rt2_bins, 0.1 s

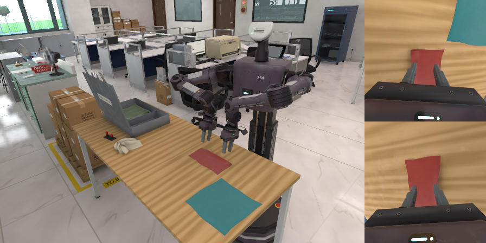R 294 -224 910, 22 -5 -98, -95 22 -22, 40. L 333 -58 909, 21 -5 -98, 95 -23 22, 40. Base. Camera 1374 455 1674, -70 -56 -44, -60 80 -5

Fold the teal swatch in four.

0 134 131 134 129 133 128 162 135 132 135 129 133 128 161 128 128 128
